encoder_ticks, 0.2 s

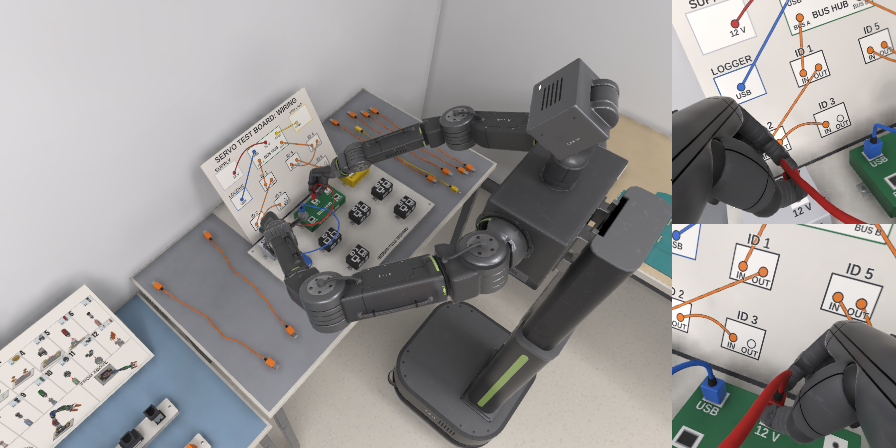R joints 66 0 -95 44 57 -27 73, 645 101 861, -4 52 -85, 100 0 -5, 3, tips 12 27 104, 13 47 105, 6 38 53, -9 36 47, -18 35 42. L joints 76 56 -104 81 92 -16 30, 608 267 909, 4 -45 -89, -100 0 -5, 2, tips 13 -28 104, 14 -48 106, 5 -38 53, -9 -36 47, -18 -35 43. Torso joints 789. Base. Camera -21 725 2067, 37 -40 -84, -75 -66 -2
2796,2052,971,2553,2699,1743,2873,3,12,27,104,13,47,105,6,38,53,-9,36,47,-18,35,42,2908,2683,860,2968,3100,1868,2387,2,13,-28,104,14,-48,106,5,-38,53,-9,-36,47,-18,-35,43,789,0,0,2048

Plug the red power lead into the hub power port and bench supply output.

2805,2024,942,2541,2618,1699,2918,0,15,46,97,17,29,97,6,38,53,-9,36,47,-18,35,43,2907,2683,860,2968,3101,1868,2386,0,15,-48,96,17,-29,97,5,-38,53,-9,-35,47,-18,-35,42,789,0,0,2048
